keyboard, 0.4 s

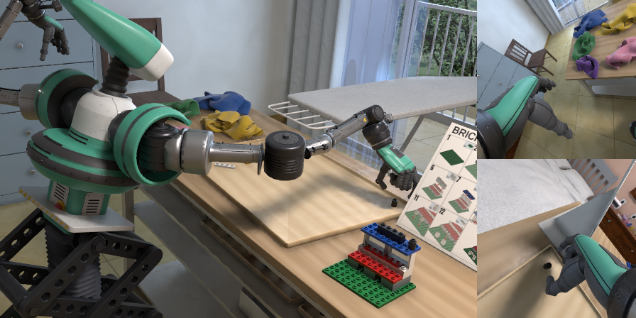R 469 667 1405, 0 100 1, 81 1 -58, 40, tips 16 10 116, 15 87 122, 6 43 74, -10 40 66, -21 40 59. L -570 430 1816, -2 100 -1, -35 -2 -94, 96, tips 15 12 123, 21 -106 124, 4 -106 125, -13 -107 122, -28 -104 102. Base. Camera 719, 2 39 92, 100 -5 0

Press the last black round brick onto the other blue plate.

R> f3 s1 q4 x22 thumb 1 10 -1 index 1 -16 -10
